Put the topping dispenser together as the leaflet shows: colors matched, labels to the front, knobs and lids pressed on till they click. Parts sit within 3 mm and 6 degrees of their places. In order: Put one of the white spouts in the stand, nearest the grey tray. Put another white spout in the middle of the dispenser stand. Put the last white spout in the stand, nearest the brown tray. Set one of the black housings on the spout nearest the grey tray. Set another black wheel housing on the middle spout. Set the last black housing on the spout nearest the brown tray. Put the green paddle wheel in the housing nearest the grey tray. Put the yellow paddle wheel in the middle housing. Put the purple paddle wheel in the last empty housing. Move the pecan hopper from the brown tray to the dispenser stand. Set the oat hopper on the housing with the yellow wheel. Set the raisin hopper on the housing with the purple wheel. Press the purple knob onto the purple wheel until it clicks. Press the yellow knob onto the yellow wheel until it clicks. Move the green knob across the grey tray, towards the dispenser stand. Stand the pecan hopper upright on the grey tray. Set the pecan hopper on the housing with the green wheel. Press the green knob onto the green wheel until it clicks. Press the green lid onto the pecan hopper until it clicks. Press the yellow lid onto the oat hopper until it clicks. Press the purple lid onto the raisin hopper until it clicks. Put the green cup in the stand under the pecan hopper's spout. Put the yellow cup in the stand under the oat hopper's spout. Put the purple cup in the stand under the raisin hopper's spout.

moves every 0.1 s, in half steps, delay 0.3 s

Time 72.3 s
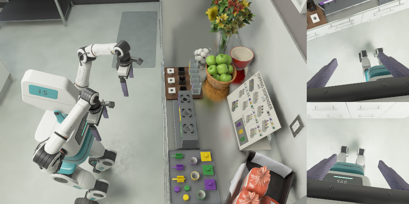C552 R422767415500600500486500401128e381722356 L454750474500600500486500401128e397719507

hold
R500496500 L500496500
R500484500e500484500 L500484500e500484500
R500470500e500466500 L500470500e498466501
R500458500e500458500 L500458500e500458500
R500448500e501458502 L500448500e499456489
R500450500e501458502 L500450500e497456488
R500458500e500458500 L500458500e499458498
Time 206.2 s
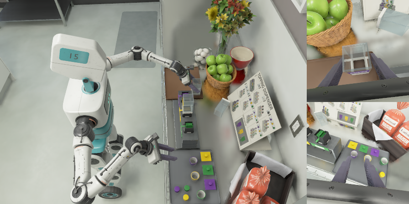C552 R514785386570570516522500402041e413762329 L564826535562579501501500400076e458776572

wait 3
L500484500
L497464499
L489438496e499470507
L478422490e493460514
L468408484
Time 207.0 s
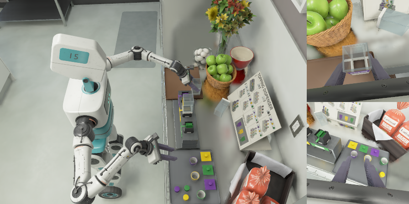C552 R515785386570570516522500402041e413762329 L564824535562579501501500400058e458774572

L465404477
L462402467
L460408457
L460416443
L460430433
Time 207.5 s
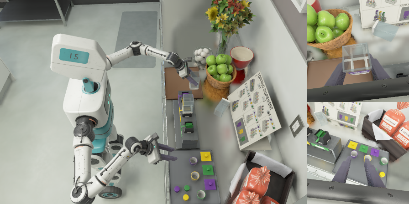C552 R514785386570570516522500402041e413762329 L557801530562579501502500400058e458764574

L462452423e520468467
L463474416e521474464
L468496418
L475510423
L484518446
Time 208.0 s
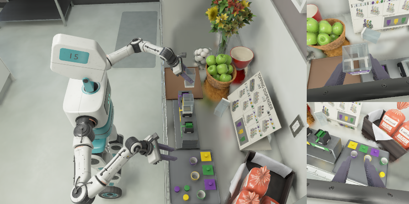C552 R514785386570570516522500402041e413762329 L546782513562579501502500400058e462755567

L492516473
L496510491
L499504498
hold
hold
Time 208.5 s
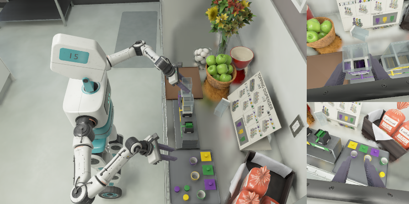C552 R514785386570570516522500402041e413762329 L541785498562579501502500400058e466756560

hold
L500502500
L502504499
L502508499
L500510500
L498510501
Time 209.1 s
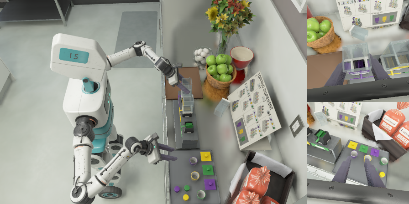C552 R514785386570570516522500402041e413762329 L541786498562579501501500400058e466756560

L500514500
L502500499
hold
hold
L498498501
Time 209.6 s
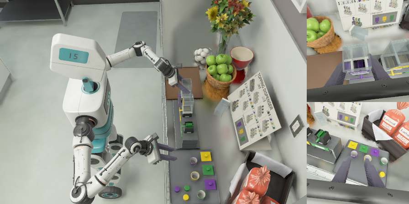C552 R514785386570570516522500402041e413762329 L541786498561579501501500400058e466756560

L498498501
hold
hold
L500504500
L498508501
L498512501
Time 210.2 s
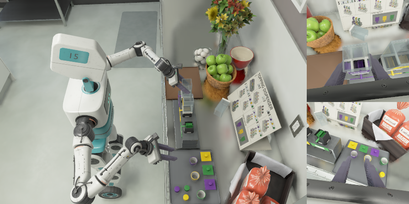C552 R515785386570570516522500402041e413762329 L541787498562579501501500400058e466757560

L500508500
hold
hold
L500502500499500503526
hold
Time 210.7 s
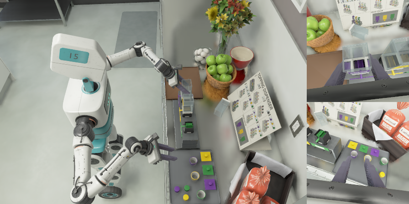C552 R514785386570570516522500402041e413762329 L541788498562579501501500400058e466758561

L500502500500500500500
hold
hold
hold
hold
hold
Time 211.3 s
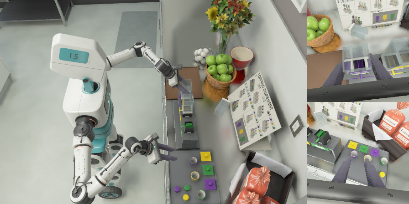C552 R514785386570570516522500402041e413762329 L541789498561579501501500400084e466758561

R501510493499502507500 L500488500
R502522486499504516500 L500472500
R504538476498506525500 L499448498501500497500
R505552464497508532500 L499430498501500493500
R508562455495508536500 L497424499500500487500
R509570452495508536500 L496430500500500485500
